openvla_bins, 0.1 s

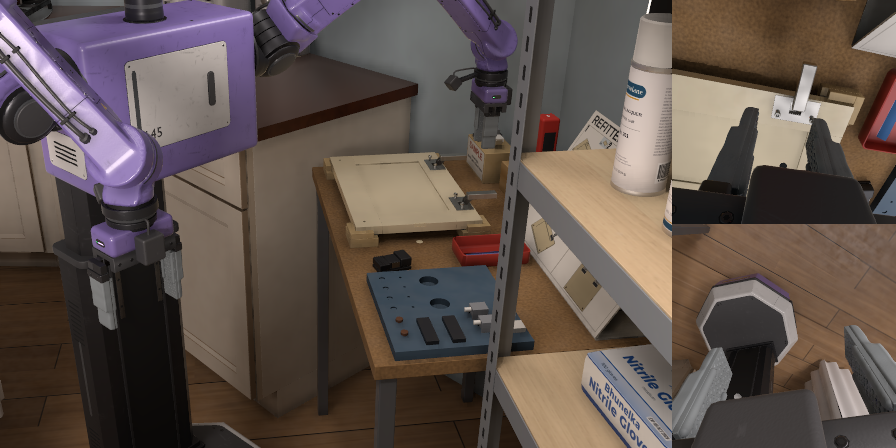R -262 105 1071, -1 90 44, -67 32 -66, 94. L 320 -183 1716, -1 90 44, 15 43 -89, 41. Base. Camera 1548, 1 -90 -44

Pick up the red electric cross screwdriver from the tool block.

128 128 128 128 128 128 255 141 117 125 128 128 127 136 128 128 128
